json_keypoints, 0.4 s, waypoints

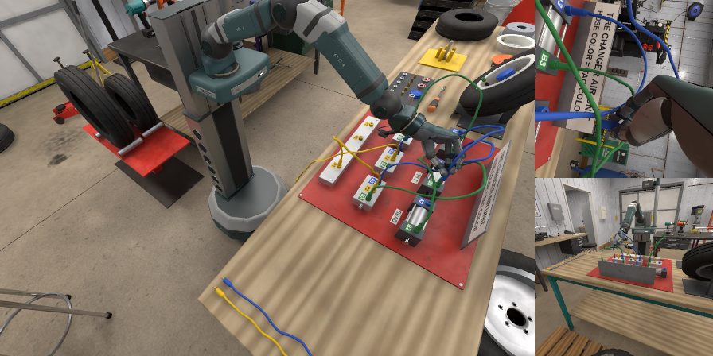R 881 15 1054, 66 -49 -57, 67 72 15, 2, tips 13 34 125, 23 53 126, 5 49 125. Base. Camera 808 -576 1570, -45 44 -78, 77 63 -8
{"arm": {"points": [802.0, 74.6, 1122.5, 873.4, 7.5, 1052.3, 888.1, 23.4, 1055.6], "thumb": [12.5, 34.0, 124.9], "index": [23.4, 52.7, 126.4], "middle": [4.9, 49.1, 124.5]}, "base": [0.0, 0.0, 0.000]}

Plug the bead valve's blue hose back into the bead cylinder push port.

{"arm": {"points": [811.2, 71.2, 1062.0, 883.4, 4.5, 992.4, 896.9, 18.9, 995.5], "thumb": [16.5, 53.0, 118.9], "index": [21.4, 41.7, 122.4], "middle": [5.9, 43.0, 121.5]}, "base": [0.1, 0.0, 0.000]}
